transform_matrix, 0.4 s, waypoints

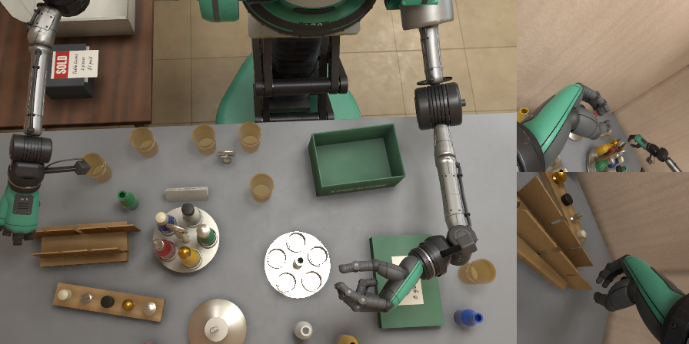R 545 -653 124, 4 -52 -85, 100 3 3, 15, tips 15 32 125, 24 62 125, 6 62 125, -10 40 66, -21 39 60. L 701 5 310, -26 -97 1, -97 26 -1, 15, tips 15 -32 125, 24 -62 125, 6 -62 125, -10 -40 66, -21 -39 60. Base. Camera 758 -156 1182, -28 2 -96, 4 100 1
right matrix: -0.016 0.999 0.040 0.545 0.854 0.035 -0.519 -0.653 -0.520 0.026 -0.854 0.124; gripper: 0.015; thumb: 0.015 0.032 0.125; index: 0.024 0.062 0.125; middle: 0.006 0.062 0.125; ring: -0.010 0.040 0.066; little: -0.021 0.039 0.060
left matrix: -0.003 -0.966 -0.257 0.701 0.008 0.257 -0.966 0.005 1.000 -0.005 0.007 0.310; gripper: 0.015; thumb: 0.015 -0.032 0.125; index: 0.024 -0.062 0.125; middle: 0.006 -0.062 0.125; ring: -0.010 -0.040 0.066; little: -0.021 -0.039 0.060
base: 0.000 0.000 0.000

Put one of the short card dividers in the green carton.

right matrix: -0.029 0.999 0.016 0.542 0.883 0.033 -0.469 -0.643 -0.469 0.000 -0.883 0.115; thumb: 0.015 0.033 0.124; index: 0.024 0.062 0.126; middle: 0.006 0.061 0.125; little: -0.021 0.039 0.059
left matrix: -0.002 -0.966 -0.257 0.701 0.008 0.257 -0.966 0.005 1.000 -0.004 0.007 0.310; gripper: 0.014; thumb: 0.015 -0.033 0.124; index: 0.024 -0.061 0.125; middle: 0.006 -0.061 0.125; little: -0.021 -0.039 0.059
